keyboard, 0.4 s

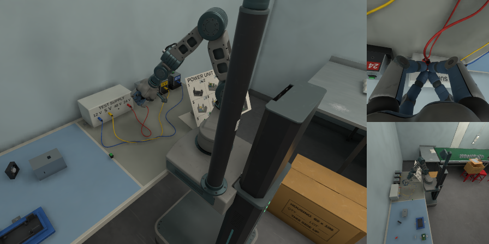R -207 616 928, -53 81 25, -82 -42 -38, 7, tips 0 -16 154, 13 0 154, 0 10 152, -9 0 151. Base. Camera 735, 3 63 78, 100 -5 0

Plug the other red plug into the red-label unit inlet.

> d47 w82 e8 x7
